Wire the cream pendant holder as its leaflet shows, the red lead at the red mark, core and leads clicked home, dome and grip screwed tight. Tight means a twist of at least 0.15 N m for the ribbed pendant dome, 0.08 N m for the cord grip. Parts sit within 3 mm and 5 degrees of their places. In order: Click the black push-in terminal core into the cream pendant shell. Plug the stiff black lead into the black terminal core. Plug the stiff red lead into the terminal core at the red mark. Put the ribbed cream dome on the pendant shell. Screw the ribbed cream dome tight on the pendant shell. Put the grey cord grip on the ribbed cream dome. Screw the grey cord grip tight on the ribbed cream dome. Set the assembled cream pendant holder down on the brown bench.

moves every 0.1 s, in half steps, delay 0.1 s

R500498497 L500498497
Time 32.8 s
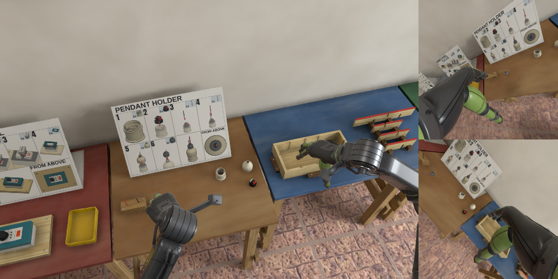C553 R568712375500600499448501585096t515488623i521606624m504606625r487607622l472604602e643706343 L466708336500600499553499415096t515512623i521394624m504394625r487393622l472396602e448700258

B503499497
B511498490
B522496480
B532493470
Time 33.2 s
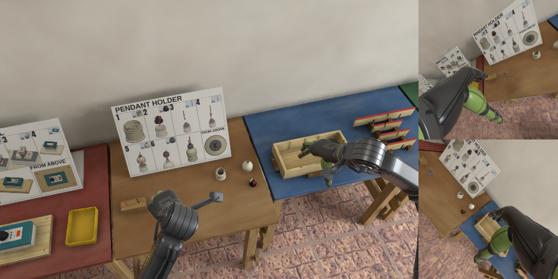C553 R570711375500600500449501586096t515488623i521606624m504606625r487607622l472604602e644706344 L467707338500600500552500414096t515512623i521394624m504394625r487393622l472396602e447700262

B541491462
B547489457
B550488454
B552488452
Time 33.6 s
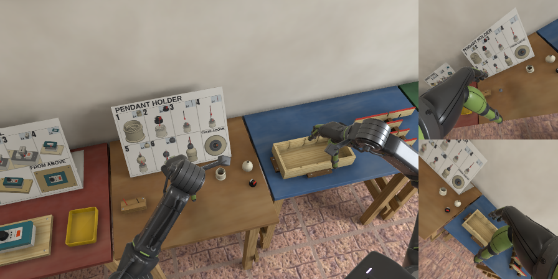C553 R581712394500600499460501592096t515488623i521606624m504606625r487607622l472604602e650706351 L474708370500600499540499409096t515512623i521394624m504394625r487393622l472396602e446700290

B549489454
B546489457
B539491464
B531493472
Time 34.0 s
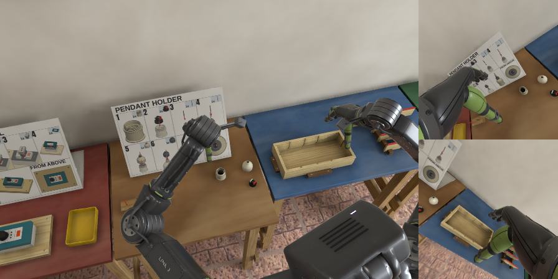C553 R596712411500600499473501596096t515488623i521606624m504606625r487607622l472604602e659706359 L487708402500600499528499404096t515512623i521394624m504394625r487393622l472396602e448700328

B522495480
B510498490
hold
hold
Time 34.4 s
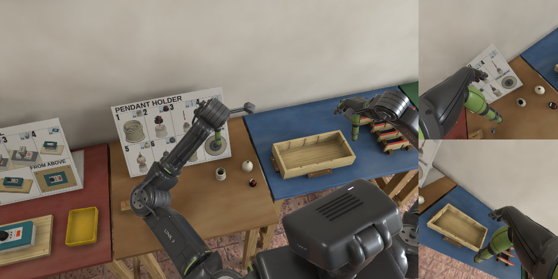C553 R603712417500600499478501598096t515488623i521606624m504606625r487607622l472604602e664706362 L494708413500600499523499403096t515512623i521394624m504394625r487393622l472396602e451700345

hold
hold
hold
hold
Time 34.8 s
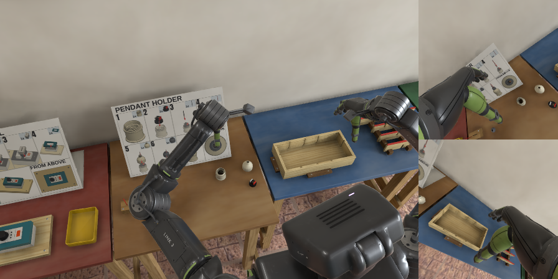C553 R603712416500600499478501598096t515488623i521606624m504606625r487607622l472604602e663706362 L493708412500600499523499403096t515512623i521394624m504394625r487393622l472396602e451700344

hold
hold
hold
hold
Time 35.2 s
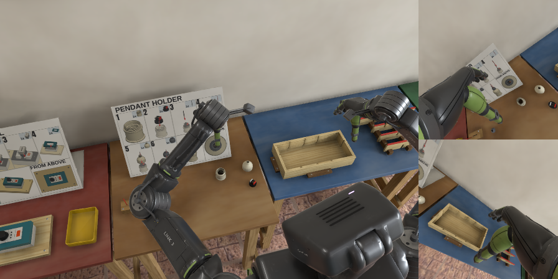C553 R603712417500600499478501598096t515488623i521606624m504606625r487607622l472604602e663706363 L493708412500600499523499403096t515512623i521394624m504394625r487393622l472396602e451700345

Lm500503500
Li498500500m500520498r500513502l500503502
Li496500500m500547483r501546492l502524507
Li495500500m502555459r502561468l506556494
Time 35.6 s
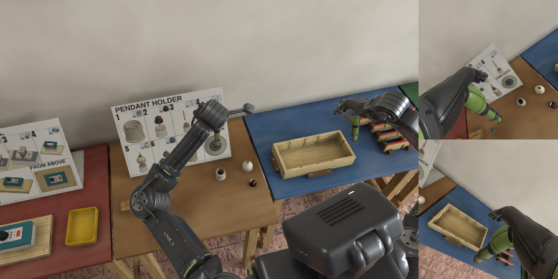C553 R603712417500600499478501598096t515488623i521606624m504606625r487607622l472604602e663706363 L493708412500600499523499403096t515512623i521394624m504401625r487396622l472396603e451700345

Lm502538455r502548450l507560465
Li498500500m502514468r502520459l504536454
Ll501508468
Ll500499486
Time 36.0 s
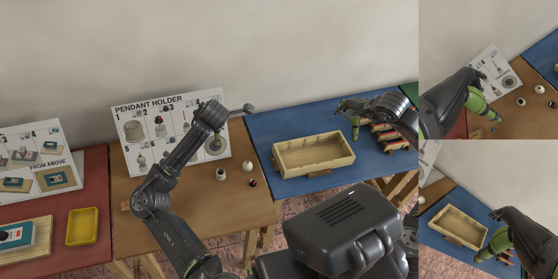C553 R603712417500600499478501598096t515488623i521606624m504606625r487607622l472604602e663706363 L493708412500600499523499403071t515512623i516395624m506456576r490460573l478462568e451700345

Lt500498501i500502501r500499494
L504508496500504500500t500488501i500511501
L515524493500512500500i500512501
L525540491500520500500t500487501i500513500r500500499
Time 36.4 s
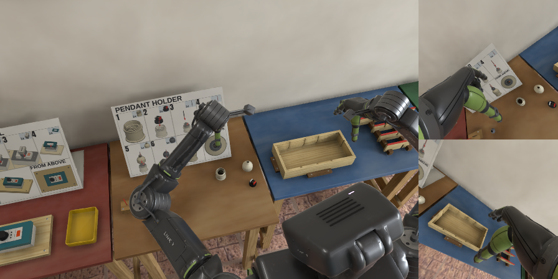C553 R603712417500600499478501598096t515488623i521606624m504606625r487607622l472604602e663706363 L494708412500600499522499402067t515509624i515399625m506456574r490460567l478461560e451700344

L534554488501526499500i500512500
L541564486501530499500t500494499i500513500
L543568486500534500500t500491499i500513500
L545570485500536500500t500490500i500512500
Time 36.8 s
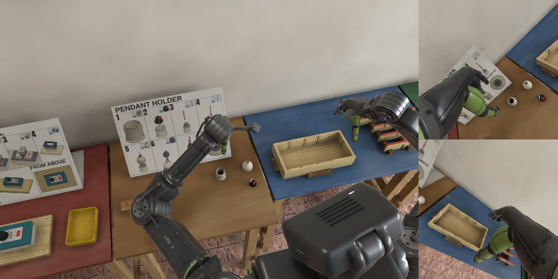C553 R603712417500600499478501598096t515488623i521606624m504606625r487607622l472604602e663706363 L502722410500600500500500400042t515495625i515419625m506456574r490459566l478461560e450708343

L545572485501536499500t500490500i500505500
L545572485501534499500t500490500i500505500
L545572485501534499500t500491500
L548572485500534500500t500497499i500507499l500500499
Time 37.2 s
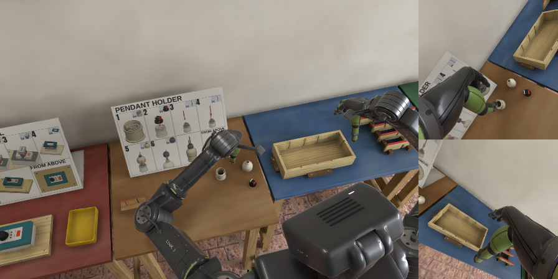C553 R603712417500600499478501598096t515488623i521606624m504606625r487607622l472604602e663706363 L512738407499600500474500404024t515482625i516428625m506456574r490459566l478461560e451718340

L545572485500534500500t500500499i500501500
L545572485501534499500t500494499i500505499
L545574485500534497500t500500501i499498500e513532493
L541572486500532497500t500497500i500504499
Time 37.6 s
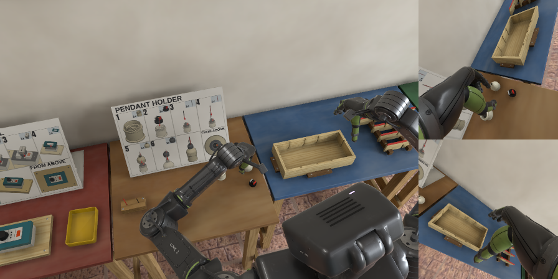C553 R603712417500600499478501598096t515488623i521606624m504606625r487607622l472604602e663706363 L523754405500600500450500414017t515477624i516432625m506456574r490460566l478461559e453727338

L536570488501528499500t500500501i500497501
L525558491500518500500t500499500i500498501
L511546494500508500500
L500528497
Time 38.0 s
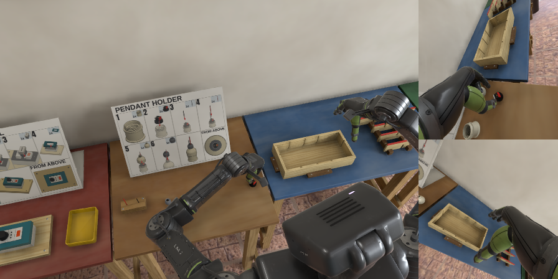C553 R603712417500600499478501598096t515488623i521606624m504606625r487607622l472604602e663706363 L530769403500600499435499424018t515477624i515430626m506456574r490460566l478461559e456733337

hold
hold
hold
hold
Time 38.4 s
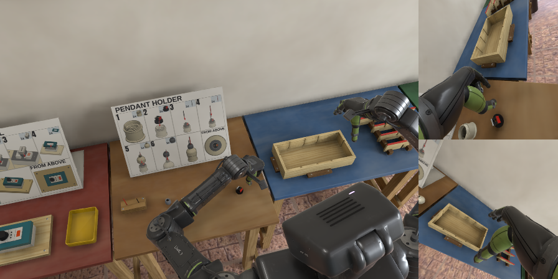C553 R603712417500600499478501598096t515488623i521606624m504606625r487607622l472604602e663706363 L529771403500600500435500424018t515477624i515430626m506456574r490460566l478461559e457735336

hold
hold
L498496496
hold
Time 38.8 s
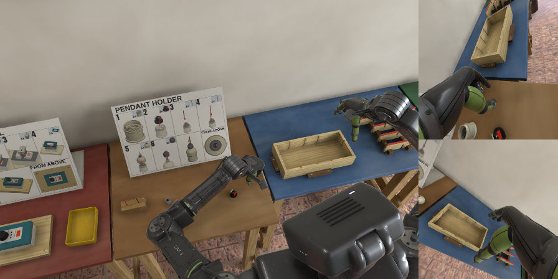C553 R603712417500600499478501598096t515488623i521606624m504606625r487607622l472604602e663706363 L530771403500600500435500424018t515477624i515430626m506456574r490460566l478461559e457735336

L497496497
hold
hold
L487484490
L470472482
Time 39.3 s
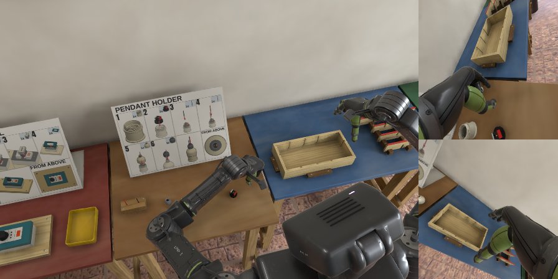C553 R603712417500600499478501598096t515488623i521606624m504606625r487607622l472604602e663706363 L529771402500600499435500424018t515477624i515430626m506456574r490460566l478461559e456735336

L451464473501498499500
L438466463500496500500
L435492461500494500500
L438522463
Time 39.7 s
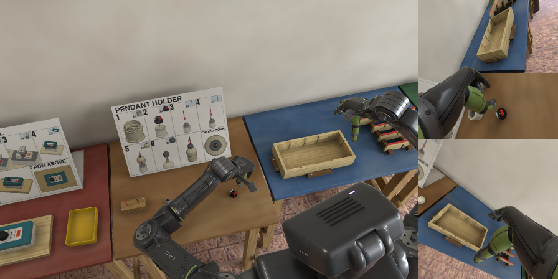C553 R603712417500600499478501598096t515488623i521606624m504606625r487607622l472604602e663706363 L518764396500600500437500423018t515477624i515430626m506456574r490460566l478461559e448732330

L453532472500496500500
L467526480
L483516489
hold
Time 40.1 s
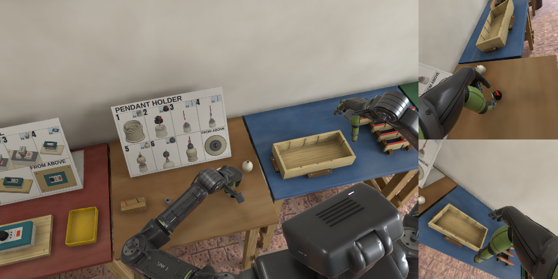C553 R602712417500600499478501598096t515488623i521606624m504606625r487607622l472604602e663706363 L509770391500600500439500421018t515477624i515430626m506456574r490460566l478461559e441732320

hold
hold
hold
L501514501
L503530506500498500500
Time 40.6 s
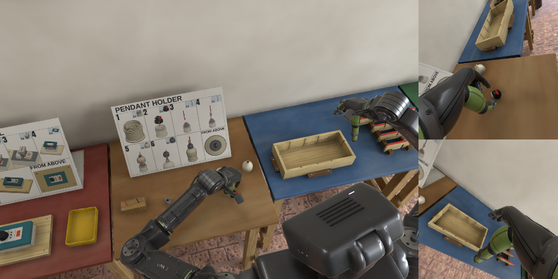C553 R603712417500600499478501598096t515488623i521606624m504606625r487607622l472604602e663706363 L509771391500600500439500421018t515477624i515430626m506456574r490460566l478461559e440733319

L503532503
L500522500
L500510497
L500504497
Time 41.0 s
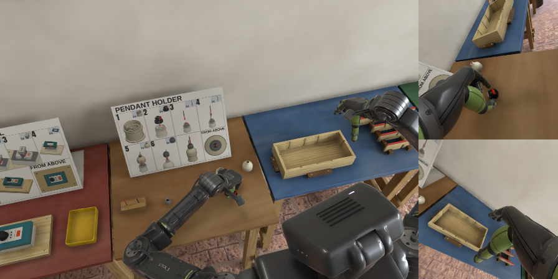C553 R603712417500600499478501598096t515488623i521606624m504606625r487607622l472604602e663706363 L509777392500600500439500420018t515477624i515430626m506456574r490460566l478461559e442735319

hold
L499498499
Lt500495500i500506500
hold
Lt500495500i500506500
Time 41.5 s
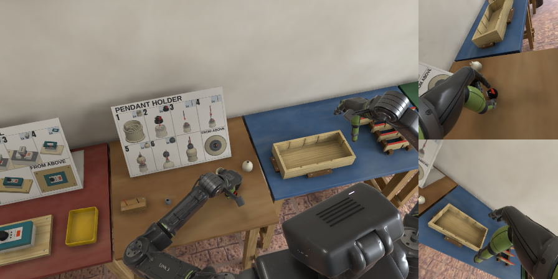C553 R603712417500600499478501598096t515488623i521606624m504606625r487607622l472604602e663706363 L510777392500600500439500420017t515476624i515431626m506456574r490460566l478461559e442735319

Lt500496500i500506500
Lt499496500i500506500
Lt500496500i501507500
Lt500496500i501507500
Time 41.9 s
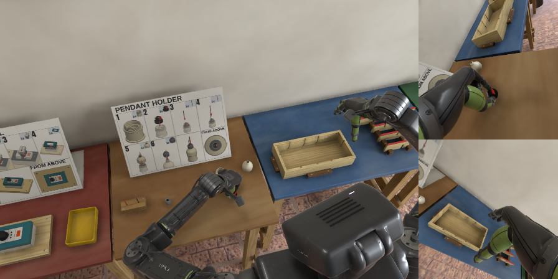C553 R603712417500600499478501598096t515488623i521606624m504606625r487607622l472604602e663706363 L509777392500600500439500420007t515470624i516439626m506456574r490460566l478461559e442735319

Lt500498500i500504500
Lt501494498i501507497m500500499
Lt501487496i502513495m500500497r500500497l501499498
Lt502482493i503517492l501499497
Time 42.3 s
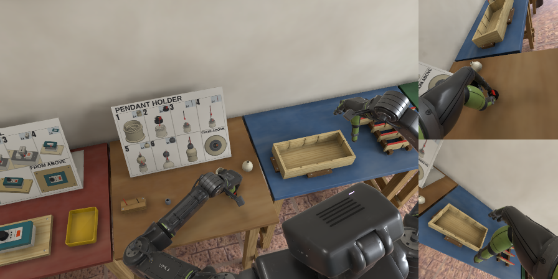C553 R603712417500600499478501598096t515488623i521606624m504606625r487607622l472604602e663706363 L510777392500600500439500420004t515468625i516443626m506456574r490460566l478461559e442735319

Li503516493m500500497r500500497
Lt502482494i503517493m500500497r500500497l501500498
Lm500500497l501500498
Lm500500497r500500497l500500498
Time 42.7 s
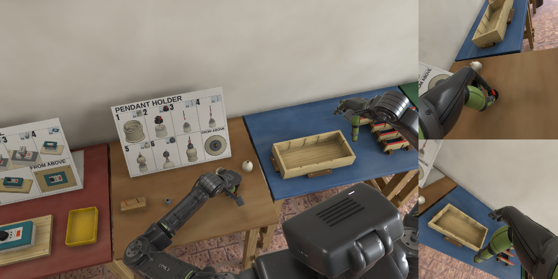C553 R603712417500600499478501598096t515488623i521606624m504606625r487607622l472604602e663706363 L509777392500600500439500420002t515467624i516444625m506456571r490460563l479460557e442735319

L500494497
L499478499i503518493m500500497r500499497l500500498
L497460503500496500500
L492456514500484500500m500500497r500499498l500499498e498480517
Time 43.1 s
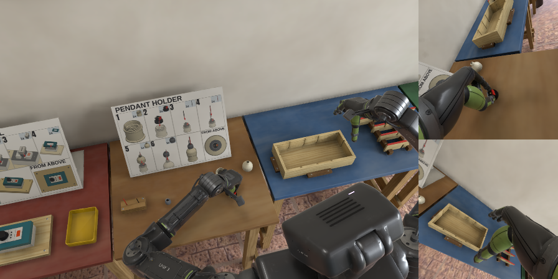C553 R603712417500600499478501598096t515488623i521606624m504606625r487607622l472604602e663706363 L509776392500600500439500420002t515467624i516443626m506456567r490459559l479460554e442735319

L485462527500474500500
L480474533500468500500m500499497r500499498l500499499
L480482536500464500500
L478484537500462500500
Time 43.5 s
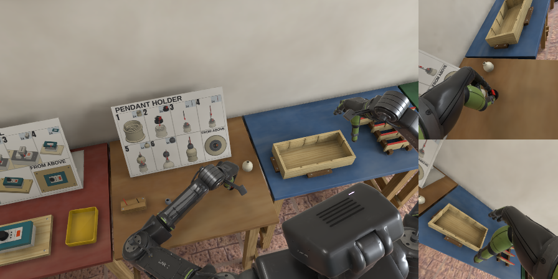C553 R603712417500600499478501598096t515488623i521606624m504606625r487607622l472604602e663706363 L507768397500600500454500411002t515467624i516443626m507456564r490458557l478459552e442732323

L480484536500462500500r499499499l500499499
L480486536500464500500
L480486536500464500500
L481488532500466500500
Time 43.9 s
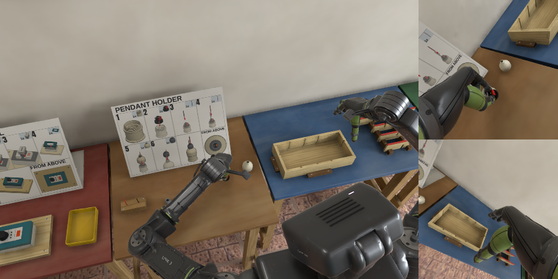C553 R603712417500600499478501598096t515488623i521606624m504606625r487607622l472604602e663706363 L502765406500600500481500402002t515467624i516443626m507455563r490457556l478458551e446732327

L485494527501470501500
L488506519501480501500
L492516512500488500500
L497514503500494500500
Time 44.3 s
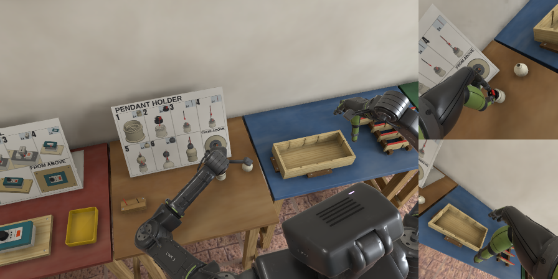C553 R603712417500600499478501598096t515488623i521606624m504606625r487607622l472604602e663706363 L499765412500600500502500400002t515467624i516443626m507455563r490457556l478458551e449733331

hold
hold
hold
hold
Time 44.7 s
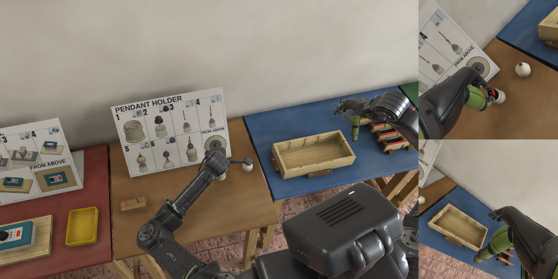C553 R603712417500600499478501598096t515488623i521606624m504606625r487607622l472604602e663706363 L499767413500600500505500400002t515467624i516443626m507455563r490457556l478458551e450734331

L496498499503500500500
L494500500507500501500
L496504502
L499508499
L500510497
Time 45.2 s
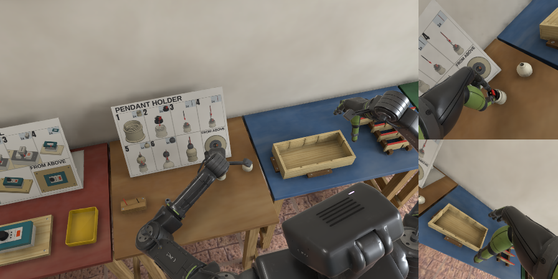C553 R603712417500600499478501598096t515488623i521606624m504606625r487607622l472604602e663706363 L498767413499600503505503400002t515467624i516443626m507455563r490457556l478458551e450734330

L499510499
L499508499
L500504497
L500504497
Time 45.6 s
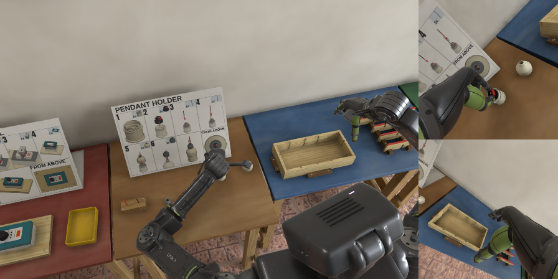C553 R603712417500600499478501598096t515488623i521606624m504606625r487607622l472604602e663706363 L498770413499600503505503400002t515467624i516443626m507455563r490457556l478458551e450735330

L499504499
L499506499
L499508499
hold
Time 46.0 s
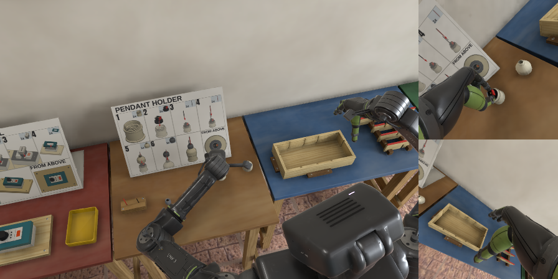C553 R603712416500600499478501598096t515488623i521606624m504606625r487607622l472604602e663706363 L498771413499600503505503400002t515467624i516444626m507455563r490457556l478458551e450736329

L500506497500500500500
hold
hold
L499498499
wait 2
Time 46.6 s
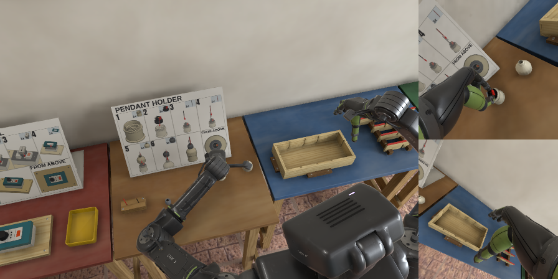C553 R603712417500600499478501598096t515488623i521606624m504606625r487607622l472604602e663706363 L498771413499600503505503400002t515467624i516444626m507455563r490457556l478458551e450736330

hold
hold
L500498497
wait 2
L499498499
Lt502486496i502514495
Lt501495499i501505499
Lt500501500i500499500
Lt500503500i500497500
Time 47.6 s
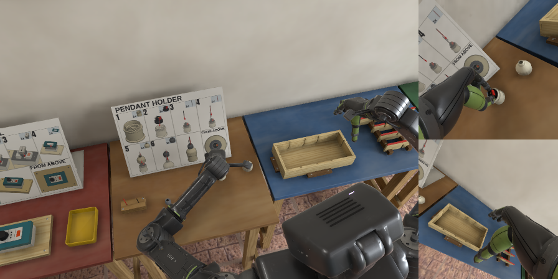C553 R603712417500600499478501598096t515488623i521606624m504606625r487607622l472604602e663706363 L498770413499600503505503400004t515468624i516443626m507455563r490457556l478458551e450736330

Lt500504500i499495500
Lt500507500i499490499m500500502r500501502l500501501
Lt500504500i499493499m500501507r500502506l501502505
Lt500501500m500501505r500501504l501501504
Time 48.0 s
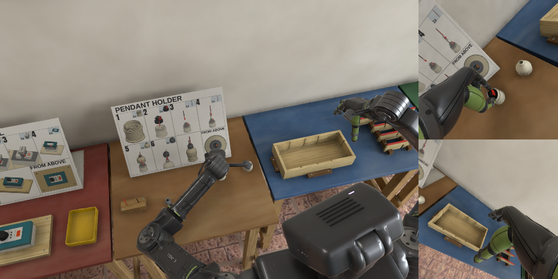C553 R603712417500600499478501598096t515488623i521606624m504606625r487607622l472604602e663706363 L498771414499600503505503400013t515474624i515436625m507455564r490458557l478459552e450736330

Lm500501507r500501507l501501506
Lm500500505
L500496497m500500505r500501504l501501503
L500484497r500500502
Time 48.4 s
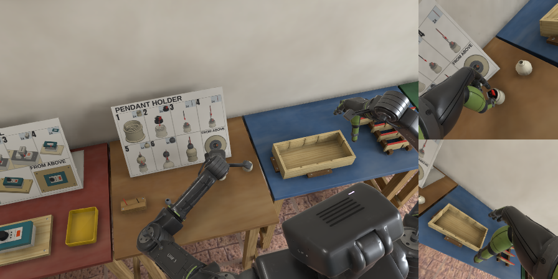C553 R603712417500600499478501598096t515488623i521606624m504606625r487607622l472604602e663706363 L498771413499600503505503400013t515473624i515433625m507456572r490460564l479460558e450736330

L497468497l500500501
L497444497l500500501
L496422496
L477420489
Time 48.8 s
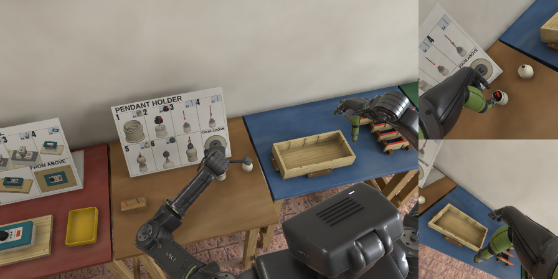C553 R603712417500600499478501598096t515488623i521606624m504606625r487607622l472604602e663706363 L498762413499600503505503400013t515473624i515433625m507456574r490460566l479461560e449733331

L450436480501500501500
L424464470503500500500
L408486463
L404504459e443482427
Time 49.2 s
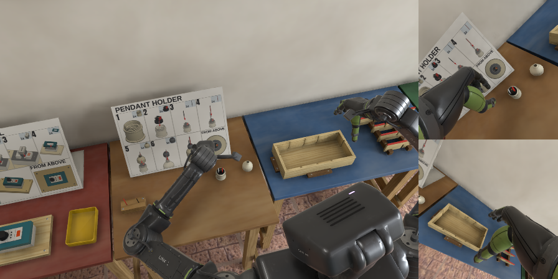C553 R603712417500600499478501598096t515488623i521606624m504606625r487607622l472604602e663706363 L486751409499600505505505400013t515473624i515433625m507456574r490460566l479461560e443727327

L404508459
L406508460
L404510462501500499500
L404510462
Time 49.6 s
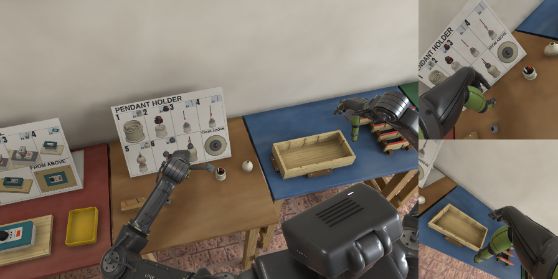C553 R602712417500600499478501598096t515488623i521606624m504606625r487607622l472604602e663706363 L465752400499600505505505400013t515473624i515433625m507456574r490460566l479461560e431724310

L406510460
L406510460501500501500
L407510461
L406510460
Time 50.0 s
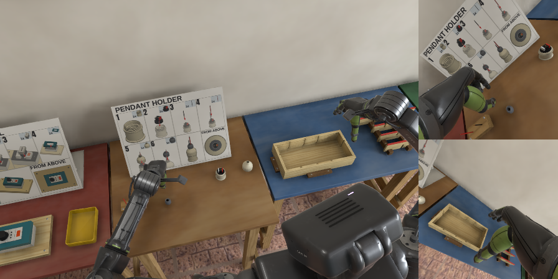C553 R602712417500600499478501598096t515488623i521606624m504606625r487607622l472604602e663706363 L444755392499600506505506400013t515473624i515433625m507456574r490460566l479461560e425718294

L407510461
L413512464503500500500
L426516468
L450524477
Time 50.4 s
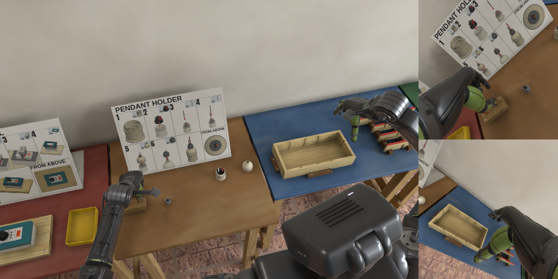C553 R602712417500600499478501598096t515488623i521606624m504606625r487607622l472604602e663706363 L425758384500600507504507400013t515473624i515433625m507456574r490460566l479461560e422710282

L476528488
L491520495
hold
hold
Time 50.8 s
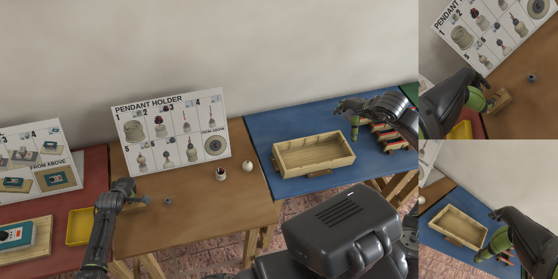C553 R602712417500600499478501598096t515488623i521606624m504606625r487607622l472604602e663706363 L420763382500600507504507400013t515473624i515433625m507456574r490460566l479461560e422709279

hold
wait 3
L504498498
L506498500
hold
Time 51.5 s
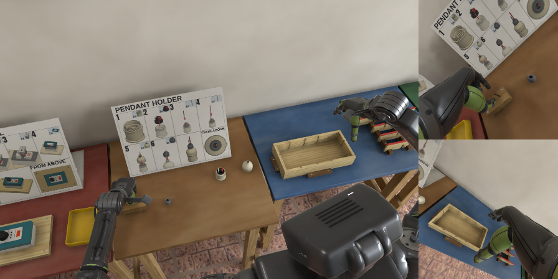C553 R602712417500600499478501598096t515488623i521606624m504606625r487607622l472604602e663706363 L420763382500600507504507400013t515473624i515433625m507456574r490460566l479461560e422709279

hold
hold
L504508498500498500500t500495500i500503500
L507516498
L506518497i500503500
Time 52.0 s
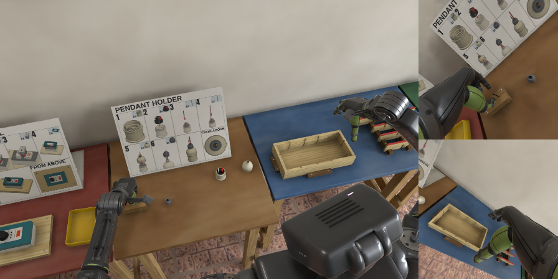C553 R602712417500600499478501598096t515488623i521606624m504606625r487607622l472604602e663706363 L420764382500600507505507400012t515472624i515434625m507456574r490460566l479461560e422710279

L503514497t500498500i500504500
Lt501496499i501503499
L501500499t500499500i500502500
Lt500496499i500503499l500500499
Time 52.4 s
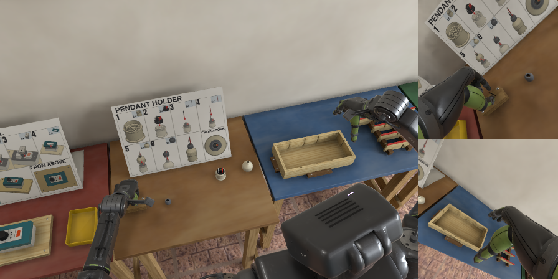C553 R602712417500600499478501598096t515488623i521606624m504606625r487607622l472604602e663706363 L421767382500600507505507400004t515467624i516439624m507456574r490460566l479461560e422711279

Lt501490497i501509497m500500497r500500497l500500497
Lt500499500i500501500m499500500r501500500l501500500
Lt500496499i500503500m500500499r500500499l501500499
Lt500496499i500504499m500500497r500500497l501499498
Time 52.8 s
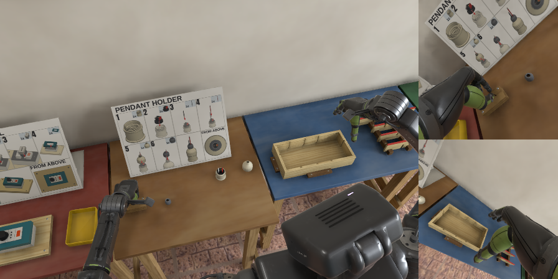C553 R602712417500600499478501598096t515488623i521606624m504606625r487607622l472604602e663706363 L421767382500600507505507400000t515462623i516443624m506456573r490460565l479461558e422711279

Lt499506501i499496501m500500502r500500501l500500501
Li499494502m500500502r500500502
Lt500508502i499494502r500500502l500500502
Lt501503501m500500501r500500501l500500501
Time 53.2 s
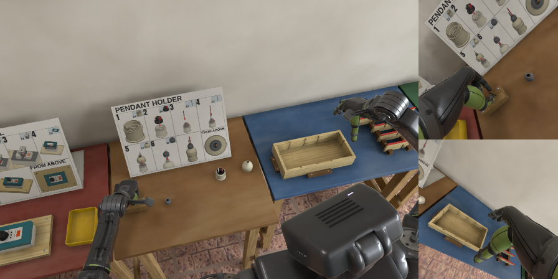C553 R602712417500600499478501598096t515488623i521606624m504606625r487607622l472604602e663706363 L421767382500600507505507400003t515466624i516439625m506456574r490460565l479461559e422711279

L500496500t500501500
L500496503
L500498503
hold
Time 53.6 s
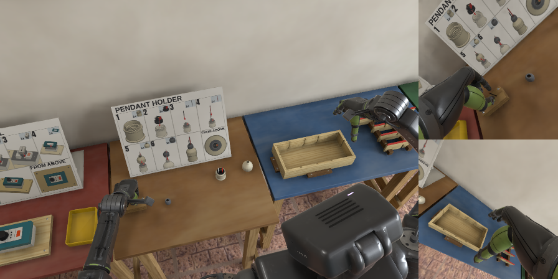C553 R602712417500600499478501598096t515488623i521606624m504606625r487607622l472604602e663706363 L421767382500600507505507400006t515468624i515438626m506456574r490460566l479461560e422711280

hold
Lt500499500i500503500
Lt500496500i500505500
Li500506500
Lt500496500i501506500
